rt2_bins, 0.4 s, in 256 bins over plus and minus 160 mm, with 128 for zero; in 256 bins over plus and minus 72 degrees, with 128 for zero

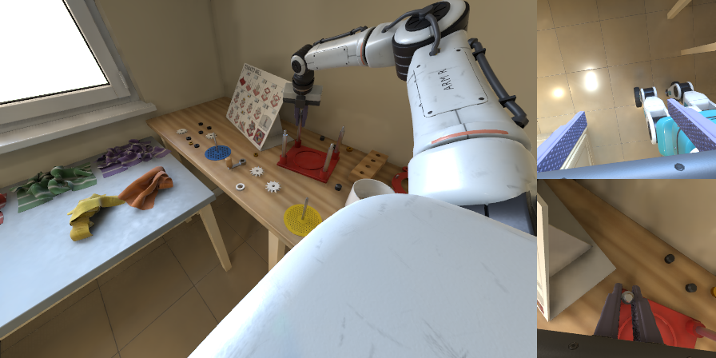R 528 -661 126, 19 -37 -91, -88 -47 1, 15. L 257 270 308, 0 0 -100, 0 -100 0, 128. Base. Head -46 43. Camera 128 -59 464, 51 -52 -68, -72 -70 0

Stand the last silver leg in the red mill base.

0 128 128 112 128 128 128 255 128 128 128 128 128 128 0 128 128 128 128 128
